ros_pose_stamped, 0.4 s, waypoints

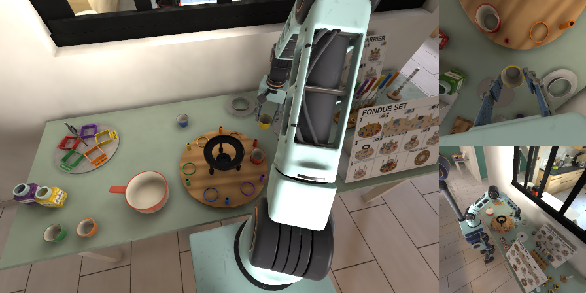R 505 -202 114, 0 0 -100, 62 79 0, 55. Base. Camera -11 118 751, 55 -13 -83, -23 -97 0
pose: {position: {x: 0.5053, y: -0.2018, z: 0.1143}, orientation: {x: 0.327, y: 0.945, z: -0.001, w: 0.002}}
gripper: {position: 0.0550}
base: {forward: 0.0000, left: 0.0000, turn_left: 0.000}

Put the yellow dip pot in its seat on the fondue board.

pose: {position: {x: 0.5080, y: -0.0545, z: 0.1294}, orientation: {x: 0.208, y: 0.978, z: 0.001, w: -0.002}}
gripper: {position: 0.0456}
base: {forward: 0.0001, left: -0.0001, turn_left: 0.000}
